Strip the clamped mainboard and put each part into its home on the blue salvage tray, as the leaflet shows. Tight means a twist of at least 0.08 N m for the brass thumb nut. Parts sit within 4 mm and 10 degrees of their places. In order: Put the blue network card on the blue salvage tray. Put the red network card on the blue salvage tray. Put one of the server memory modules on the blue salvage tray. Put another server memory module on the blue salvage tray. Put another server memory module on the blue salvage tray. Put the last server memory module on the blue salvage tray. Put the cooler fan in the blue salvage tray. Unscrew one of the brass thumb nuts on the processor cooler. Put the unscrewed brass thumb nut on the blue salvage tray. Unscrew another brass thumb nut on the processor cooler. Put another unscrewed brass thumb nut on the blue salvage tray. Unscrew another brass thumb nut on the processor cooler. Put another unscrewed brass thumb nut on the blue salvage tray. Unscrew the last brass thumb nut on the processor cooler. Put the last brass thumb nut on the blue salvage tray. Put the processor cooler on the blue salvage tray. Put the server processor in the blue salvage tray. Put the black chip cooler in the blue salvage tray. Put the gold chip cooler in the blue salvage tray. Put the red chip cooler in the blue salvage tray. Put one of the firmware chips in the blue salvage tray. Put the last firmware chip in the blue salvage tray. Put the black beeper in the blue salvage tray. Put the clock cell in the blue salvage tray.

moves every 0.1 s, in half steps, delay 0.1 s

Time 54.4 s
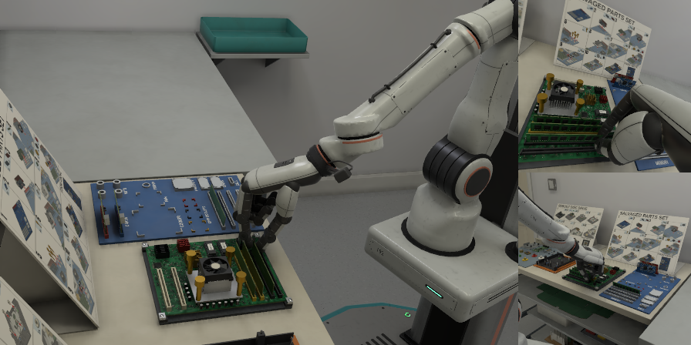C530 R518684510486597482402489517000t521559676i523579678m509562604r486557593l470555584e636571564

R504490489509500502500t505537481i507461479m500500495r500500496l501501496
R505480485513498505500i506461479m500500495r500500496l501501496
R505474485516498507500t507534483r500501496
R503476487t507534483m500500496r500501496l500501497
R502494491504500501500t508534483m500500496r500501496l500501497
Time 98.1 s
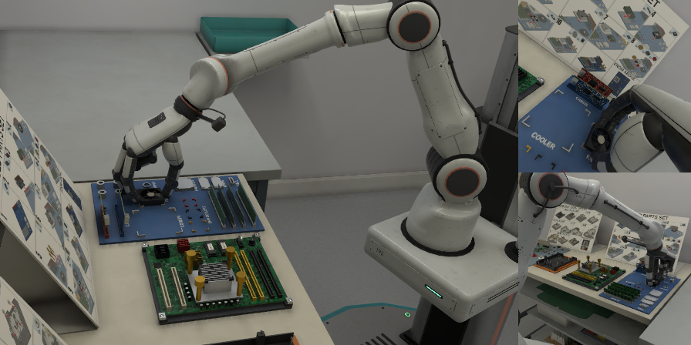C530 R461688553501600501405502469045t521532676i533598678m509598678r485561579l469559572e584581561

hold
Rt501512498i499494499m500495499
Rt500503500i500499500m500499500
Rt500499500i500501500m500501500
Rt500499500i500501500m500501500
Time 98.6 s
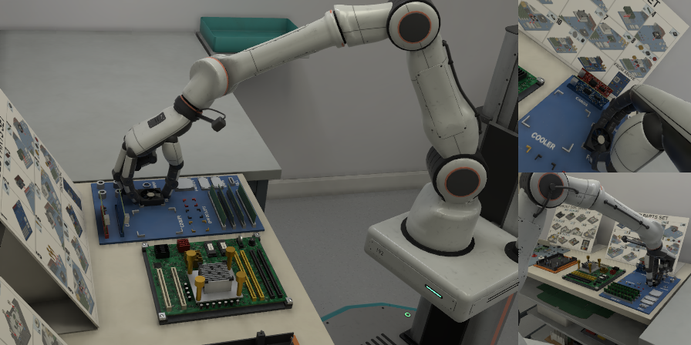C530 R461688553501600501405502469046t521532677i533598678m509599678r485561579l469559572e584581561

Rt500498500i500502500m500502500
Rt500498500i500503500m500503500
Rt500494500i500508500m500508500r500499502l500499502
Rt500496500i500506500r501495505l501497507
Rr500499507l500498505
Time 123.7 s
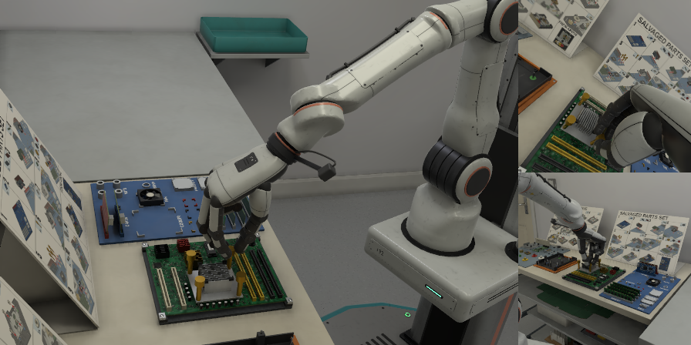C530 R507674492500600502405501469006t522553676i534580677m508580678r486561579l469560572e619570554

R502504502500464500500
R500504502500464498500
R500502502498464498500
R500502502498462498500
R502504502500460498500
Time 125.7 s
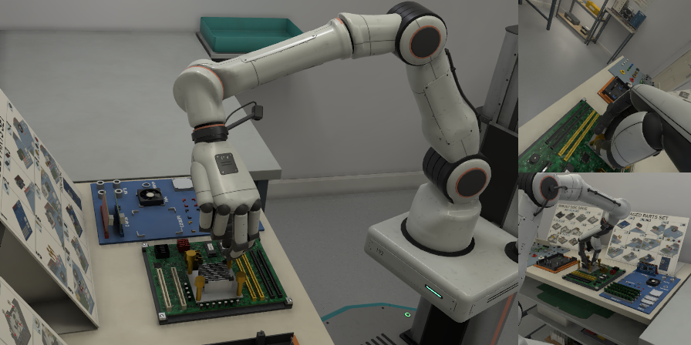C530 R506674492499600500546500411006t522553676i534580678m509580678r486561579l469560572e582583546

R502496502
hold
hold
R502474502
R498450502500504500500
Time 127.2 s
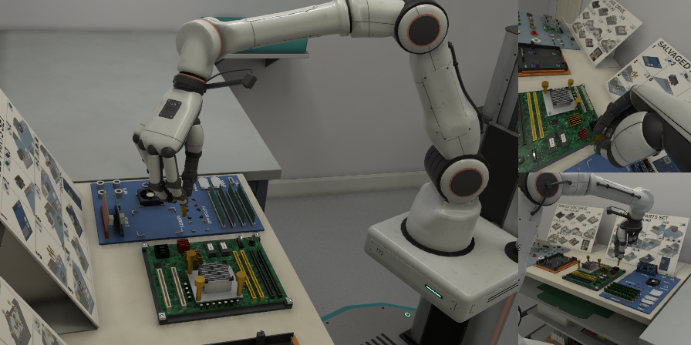C530 R479664519516599498441508420006t521554676i534580678m509581678r486561579l469560572e586580555

R433498571499580496500
R433498569497580496500
R433498571497580496500
R435500569497578496500
R435498569495578497500
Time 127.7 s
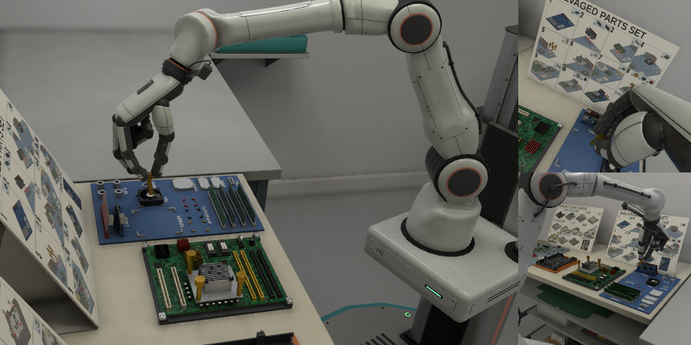C530 R461664537517597482403513481006t521553676i534580678m509581678r486561579l469560572e584581559

R438500566494576499500
R446510563494572501500
R453524551496562501500
R472542530500538500500
R490556512502514502500
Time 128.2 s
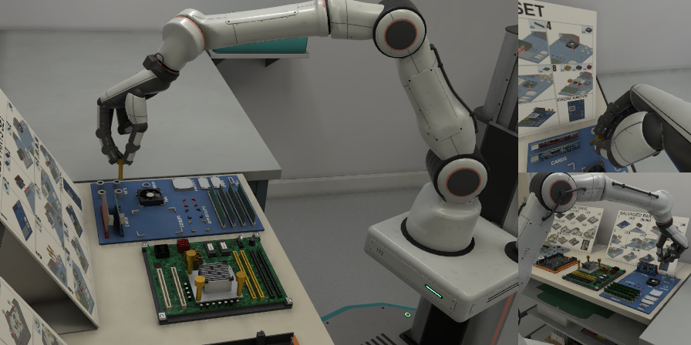C530 R445667553504595469411517541006t521554676i534580678m509581678r486561579l469560572e578585560

R500540500
R502514498
hold
Rt500515495i498493498m499490496
Rt500513496m499491496
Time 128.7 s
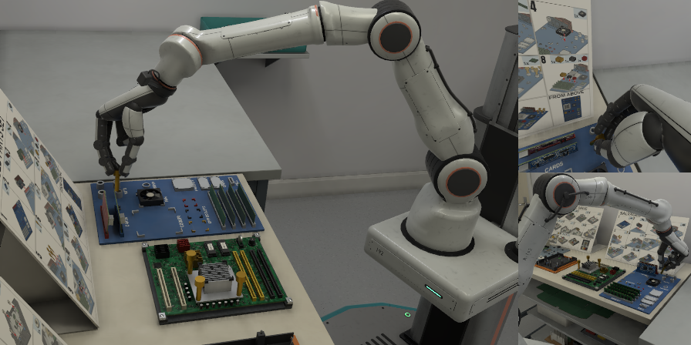C530 R444674553502595470411516544006t521553676i534580678m509581678r486561579l469560572e575586559

hold
R504496499
R506496499
hold
hold
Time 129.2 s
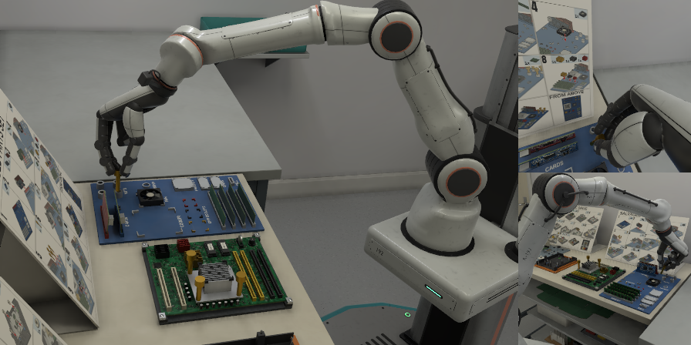C530 R445674553502595470411516544007t521553676i534581678m508581678r486561579l469560572e576586559

hold
R502502508
R501508516498502500500
R500510520
R500510518
R501506514
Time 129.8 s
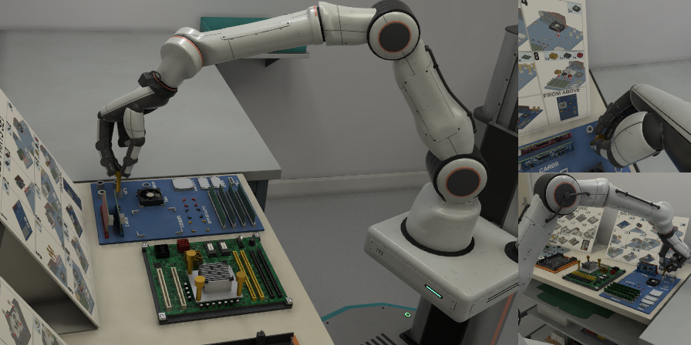C530 R444676556502595469412516544007t521553676i534581678m508581678r486561579l469560572e575586560

R504504507500500502500
R502502500504500501500
R503500495510500500500
R502500491515500501500
R504498489517500503500
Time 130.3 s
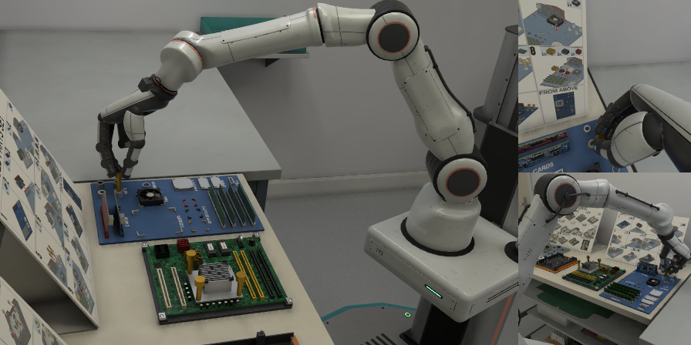C530 R444678557502597474412514545007t521553676i534581678m508581678r486561579l469560572e575587560

R503498487518500500500
R503496487518500500500
R501498487518500500500t500516494i498492497m500490495
R501498487519500502500t499514495i498493497m500491496
R503498487519500502500t500516495i498492497m500490496
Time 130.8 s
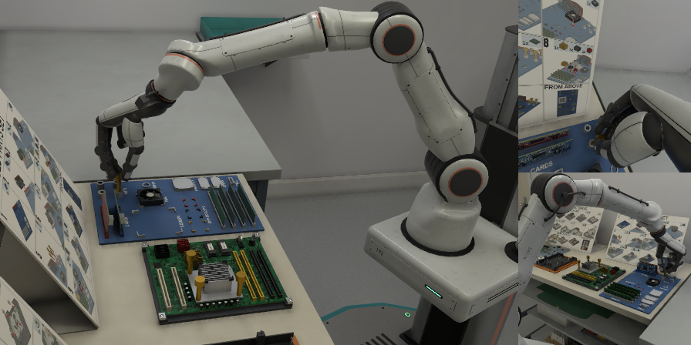C530 R444678555501600490412505547006t521553676i534580678m509581678r486561579l469560572e576586556

R504498489516500501500t499515495i498493497m500491496
R502498491510500500500t500515495
Rt500518494i498492497m499490495
Rt500514495i499493498m499491496
hold
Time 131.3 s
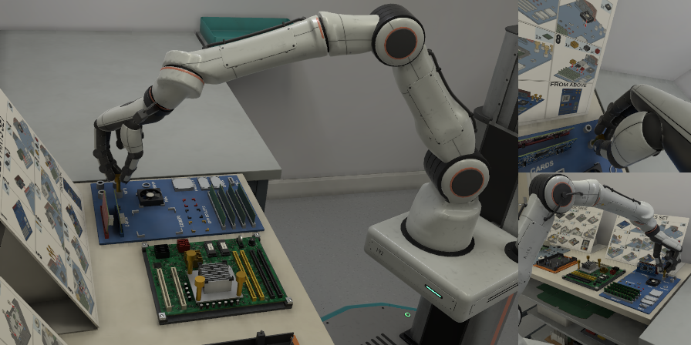C530 R444678554500600500412500547007t521553676i534580677m509581678r486561579l469560572e575587553

hold
R502506502
R502514502
hold
R502500500
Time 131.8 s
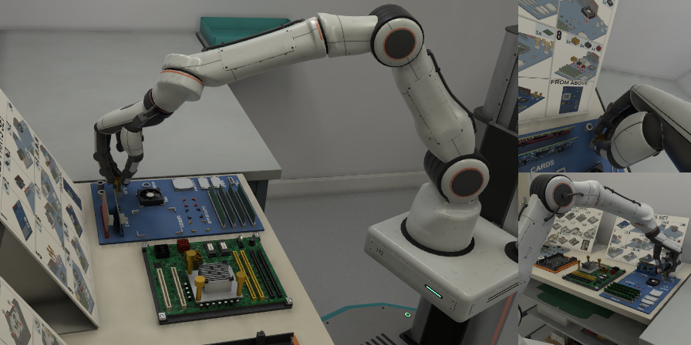C530 R444680554500600500412500547006t521553676i534580678m508580678r486561579l469560572e575587553

hold
hold
R502500500t500507498i499497499m500496498
Rt500501500i500499500m500499500
Rt500499500i500501500m500501500
Rt500499500i500502500m500502500
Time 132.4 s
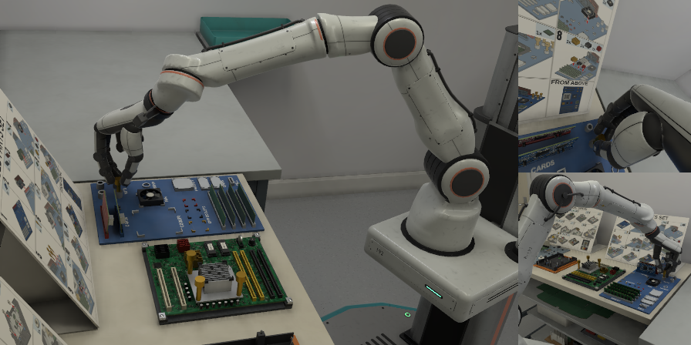C530 R444680554500600500412500547008t521551676i534581678m508581678r486561579l469560572e575587553

Rt500498500i500503500m500503500
Rt500498500i500503500m500503500
Rt500495500i500505500m500506500r500498505l501497503
Rt500496500m500504500l500498504
Rr500497510l501497508
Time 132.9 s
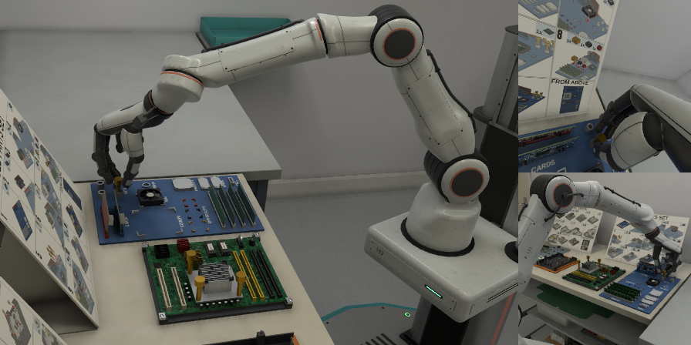C530 R444680554500600500412500547018t521547676i534586678m508587678r486560582l469558574e575587553

Ri499501500l500500505
Rr500500505l501499503
Rr500500503l501500502
Rr500500503l501500502
Rl500500502
Rr500499502l500500503
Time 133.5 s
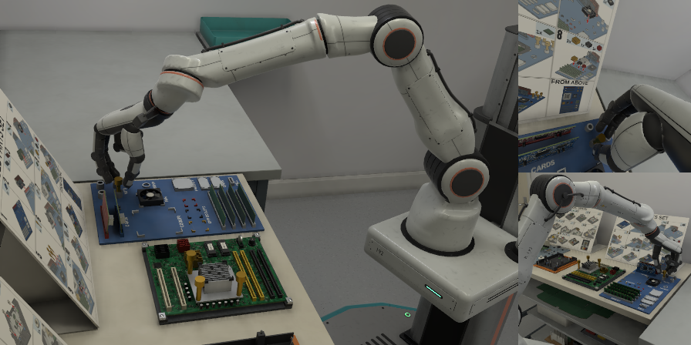C530 R444680554500600500412500547021t521545676i533587678m508588678r486558591l470556581e575587553

R502488502
R502472502
R502468500l501499501
R504482499
hold
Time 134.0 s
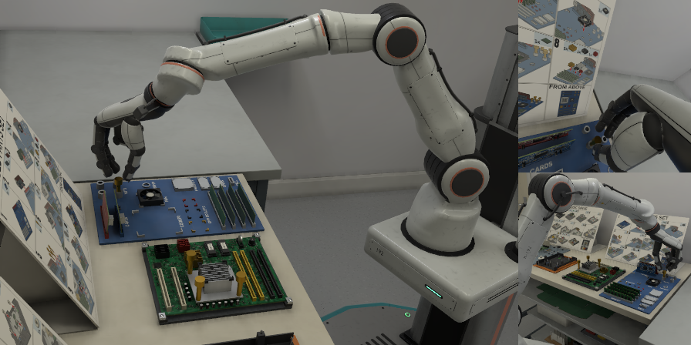C530 R444676554500600500412500547021t521545676i533587678m508588678r486557594l470556585e576586553

hold
hold
R508466490500504500500
R517440476500510500500
R538444447500524500500
R557476421502536498500
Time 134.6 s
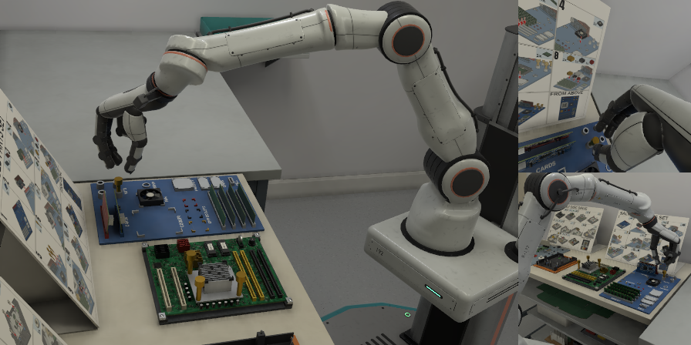C530 R447668550500600500415500552021t521545676i533588678m508588678r486557594l470555585e578585552

R567492402502542500500
R571498399502544498500
R569500400502544498500
R569500400501544496500
R571502399501544496500
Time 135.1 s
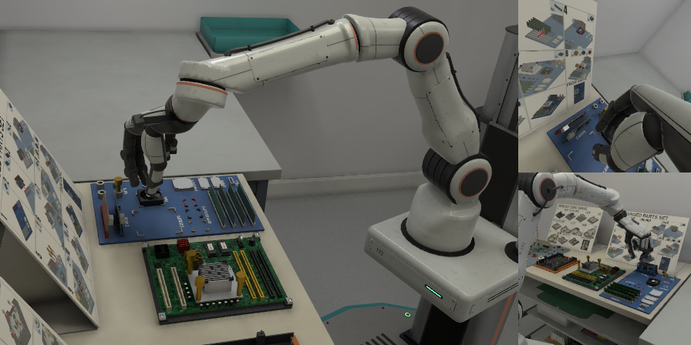C530 R463666524499600501442499581021t521545676i533588678m508588678r486557594l470555585e582584541

R571500399499546496500
R569502400499544496500
R567502402499544496500
R566508404499542496500
R562516413499538496500
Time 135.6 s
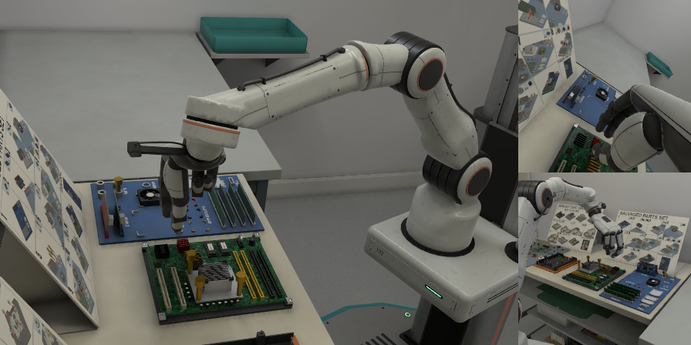C530 R481666497499600501480499598021t521545676i533588678m508588678r486557594l470555585e579591526

R543538442499526496500
R521552473499514496500
R509540492
hold
hold
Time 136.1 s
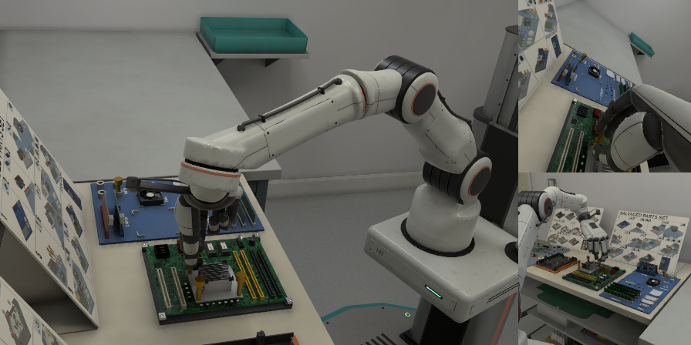C530 R489675486500600501497499600021t521545676i533588678m508588678r486557594l470555585e575600516

hold
R500500502
hold
R500500502
R499500504
hold
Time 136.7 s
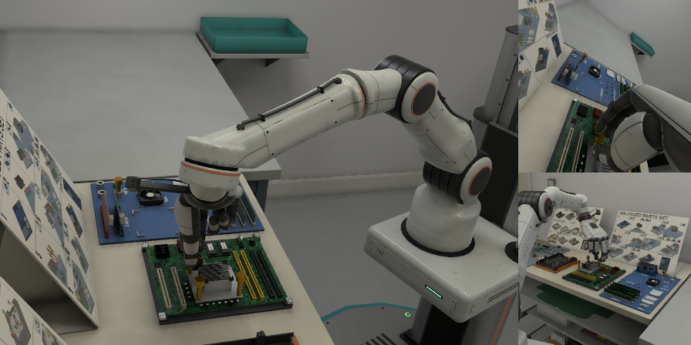C530 R489675486501600500496500600021t521545676i533588678m508588678r486557594l470555585e575600517

R500500502
hold
hold
Rt500505500i500496500m500495500
hold
Ri500495500m501495500
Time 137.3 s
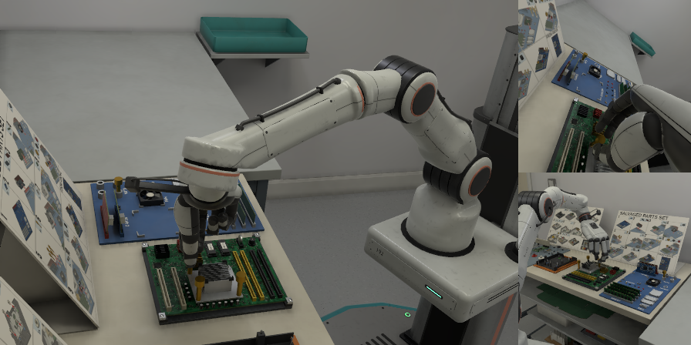C530 R488675486501600500496500600017t521547677i533586678m508585678r486557594l470555585e575600517

Rt500499500i500495500m501495500
Ri500495500m500495500
Ri500495500m500499500
Ri500495500
Rt500501500i500499500m500498499
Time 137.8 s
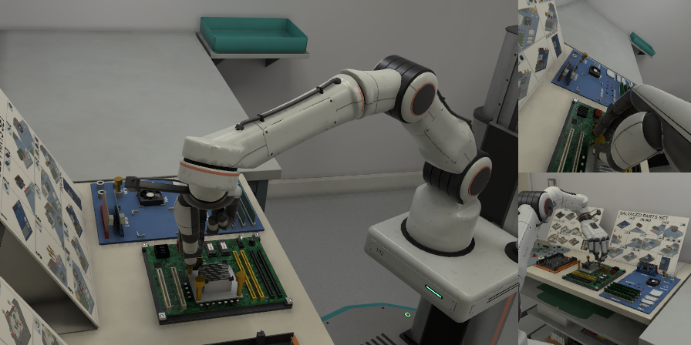C530 R488675486501600501496500600012t521547677i534579678m509581679r486557594l470555585e575600517

Rt501512497i499495498m499493497r500501498l500500498
Rt503524492i498490495m499487494r500500496l500500496
Rt503527491i497488495m499486494r500500496l501501496
Rt502521493i498491496m499489495r500500496l501501496
Ri498490496r500500496l501501496
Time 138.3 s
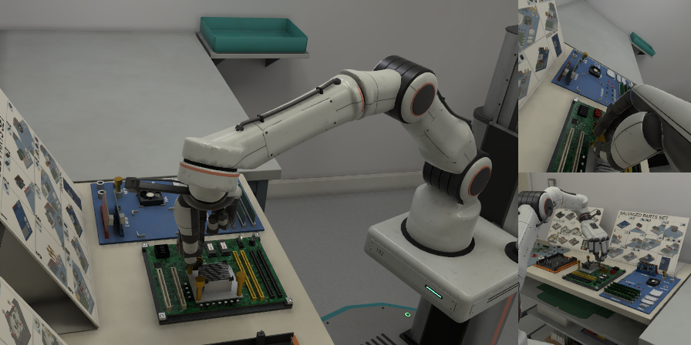C530 R488675486501600501496499600006t521550676i534577678m509579678r486557590l470556581e575600517

Rt502522492m499488494r500500496
Rt502520493m500489495r500501496l500501497
Ri497491497r500501496l500501497
Rr499501496l500501497
hold
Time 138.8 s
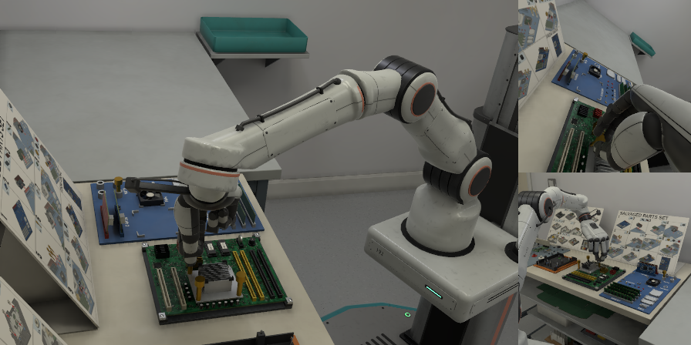C530 R488675486501600501496499600006t521550676i534577678m509578678r487558583l470557575e575600517

Rr499501497l500501498
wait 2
Rr500502499l500501499
R502498502500492500500
R504498499500476500500
R504498497498466500500r500502499
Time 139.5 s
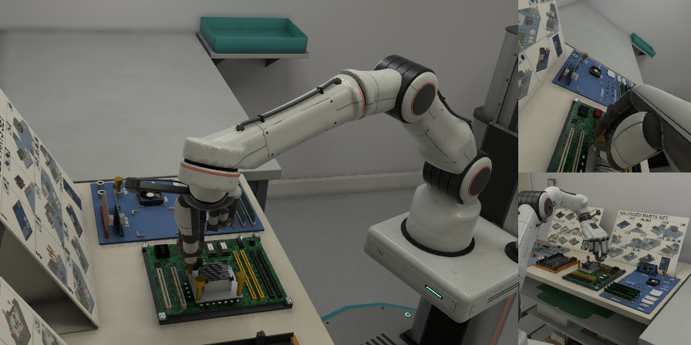C530 R488675486501600501494499600006t521550676i533577678m509578678r486560580l469559572e576599517

R504498497498462500500t501523492i497488495m499488494
R504498499500456500500t500526491i497486495m499487494
R504498499500448500500t499528489i497484493m499486493
R504498499498438500500
R502498500498426500500t496527489
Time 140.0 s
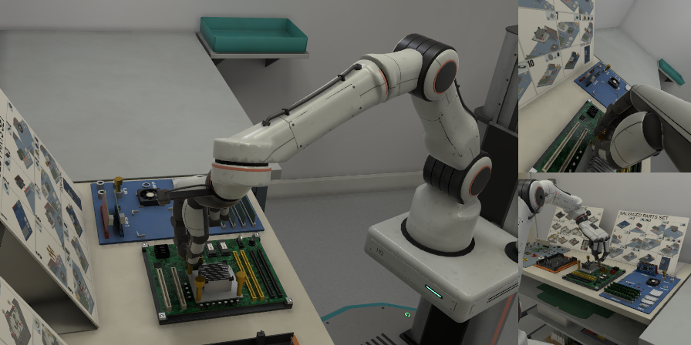C530 R489675486501600501457499590004t526552676i534579678m508576677r486561579l469560572e585589522

R502496502498416500500m500488494
R502496502498410500500
R504496501498410502500t495526490
R504498501496416503500
R502498502496436501500
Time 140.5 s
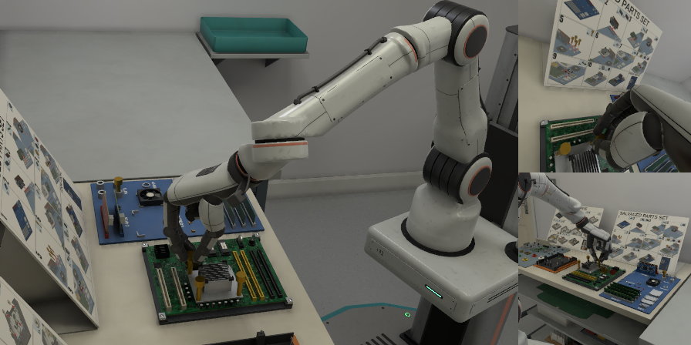C530 R489675487502600503406501534004t524552676i535578678m509578678r486561579l469560572e599577537

R502498502498468500500
R502498502498490502500
hold
hold
Rt497516495i497491497m499491496
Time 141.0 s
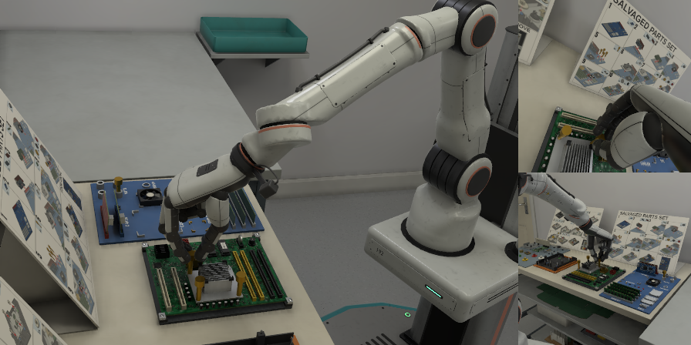C530 R489675487500600502400500504004t524552676i535577678m509578678r486561579l469560572e603575543

Rt499503499i499499499m500498499
Rt500499500i500501500m500501500
Rt500499500i500501500m500501500
Rt500498500i500501500m500502500
Rt500498500i500502500m500502500
Rt499493500i500508500m501509500r500498503l501498503
Rt498494500i500509499m501510500r500498505l500499505
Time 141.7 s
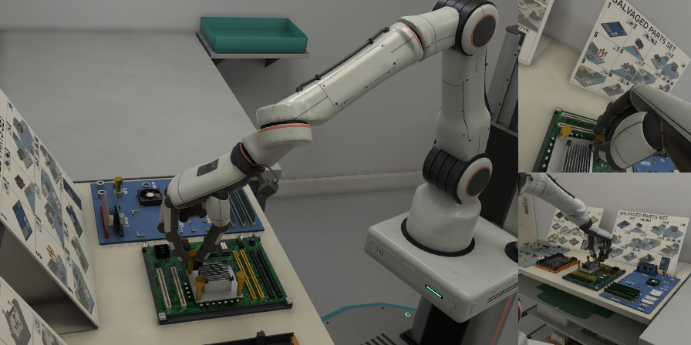C530 R489675487500600502400500504010t524549676i536581678m509581678r486561579l469560572e603575543

Rt498497501i498507500m500509500r500495507l501497508
Ri498502500m500502500r500498508
Rt499501500m500498500r500500506l500500504
R498496502r500501505l500500502
Rr500500503l501500502
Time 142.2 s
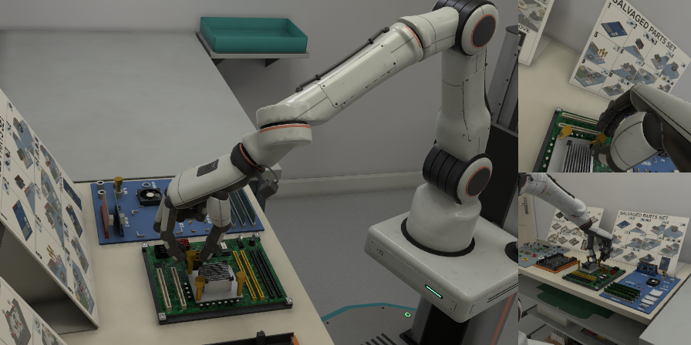C530 R489675487500600502400500504023t522545677i534589678m509590678r486557589l469556581e603575543

R498498500r500500503l501500502
Rr500500502l501500502
Rl500499502
hold
hold
hold
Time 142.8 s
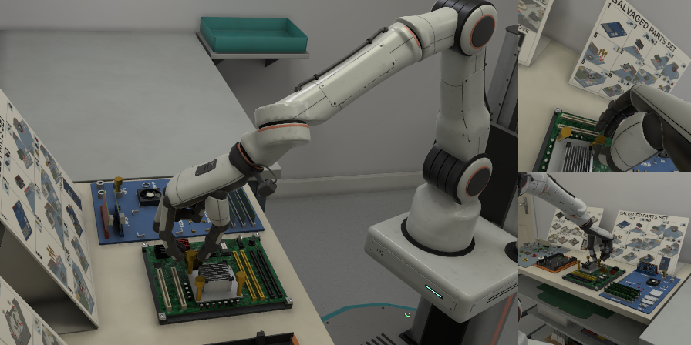C530 R488675487500600502400500505022t521545676i533588678m509588678r486557593l469555584e603575542

R502496502
hold
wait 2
R505498513
R509498523
R514498519
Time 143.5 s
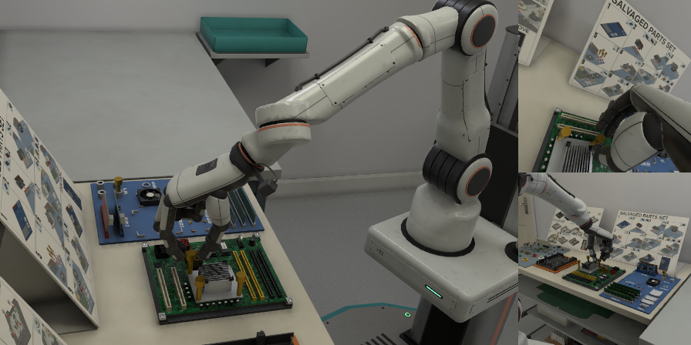C530 R489675488500600502400500505022t521545676i533588678m509588678r486557593l469555584e603574543

R518498508
R517498494i500498500
R515500483i499494499
R510502478i499491498
R504502479i499489498
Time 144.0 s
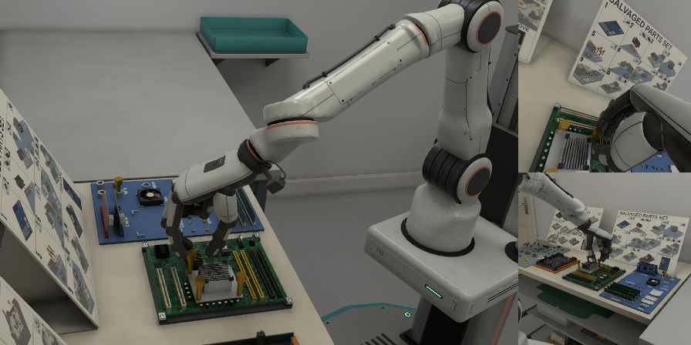C530 R492674488500600501400500505026t521545676i534595679m509588678r486557593l469555584e606574544

R495500478i499489498m500499500
R487500476i499491498
R476502485i499496499m500496499
R467500499i500503500m500495498
R474498514i500505501m500498499
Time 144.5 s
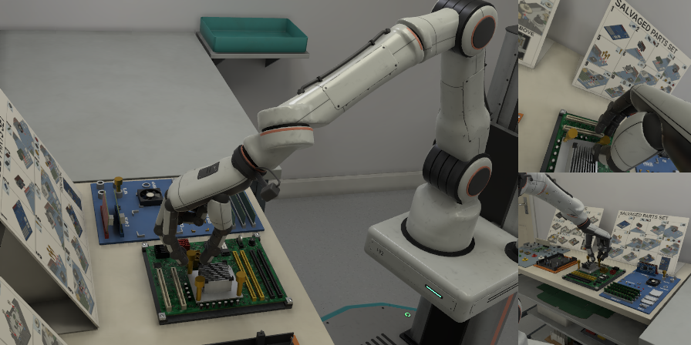C530 R489675484500600502400500505020t521545676i533583677m509589678r486557593l469555584e602575541

R490498520m500501500
R499496525m500501501
R500498529
R510500529t494505499
R519498523500500500500t494508499
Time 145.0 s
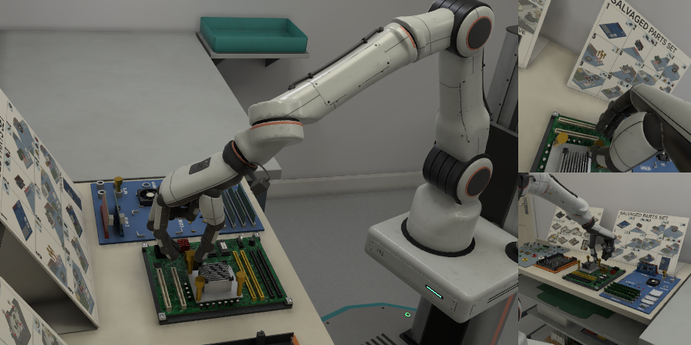C530 R486675488501600502400500505028t525539678i533588678m509588678r486557593l469555584e601575542

R529496510t497507499
R531498500t500501500
R524500489t502498500
R516500480
R511502475i500493498
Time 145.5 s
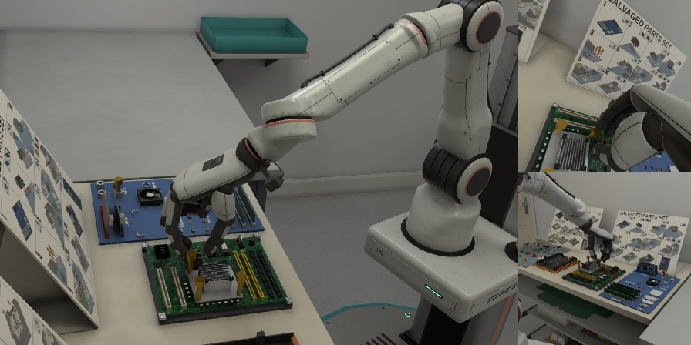C530 R491674490500600501400500505024t520546676i534594679m509588678r486557593l469555584e606573545

R506502478i500490498
R495500478i499490498
R487500476i499491498
R474502485i499497499m501496498
R467500499i500502500m500495498
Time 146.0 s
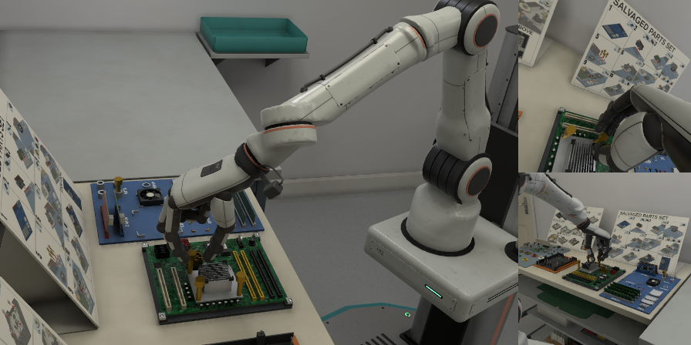C530 R490675485500600502400500505022t521545676i534585677m509592679r486557593l469555584e603575542

R476498513i500504501m500498499
R490498520m500500501
R497498525
R502498528t496503499i500501500m500501500
R510500529t494505499
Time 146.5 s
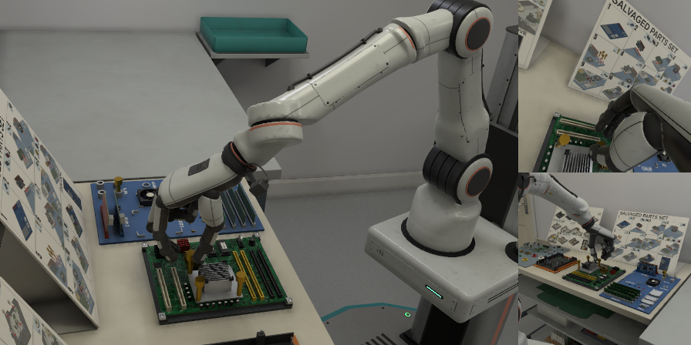C530 R486675486501600501400501505026t526541677i534587678m509588678r486557593l469555584e601576541

R519498523t494508499
R529498510t497506499
R533498499t500501500
R524500489t502498500
R516500480
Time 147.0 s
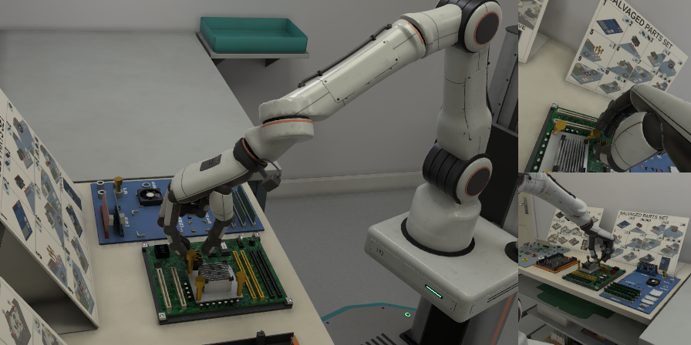C530 R491675490500600501400500505022t519547676i534592679m509588678r486557593l469555584e606574545

R509502476i499492498
R504500479i499490498
R495500478i499490498
R489500476i499491498
R476500485i499497499m500495499
